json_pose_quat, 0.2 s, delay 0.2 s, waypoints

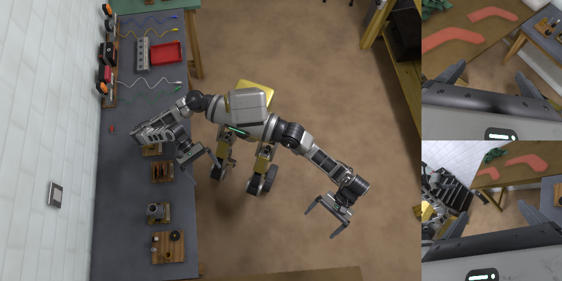R 350 -33 292, 40 79 -47, 78 -56 -29, 110. L 346 436 236, 69 -27 -67, -39 -92 -3, 110. Base. Camera 638 231 1505, -32 -23 -92, -41 91 -9
{"right": {"position": [0.350, -0.033, 0.292], "rotation": [0.339, -0.794, -0.322, -0.390], "gripper": 0.110}, "left": {"position": [0.346, 0.436, 0.236], "rotation": [0.068, 0.893, -0.190, 0.401], "gripper": 0.110}, "base": [0.000, 0.000, 0.000]}

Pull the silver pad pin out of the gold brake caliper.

{"left": {"position": [0.345, 0.436, 0.236]}, "base": [0.000, 0.000, -0.033]}
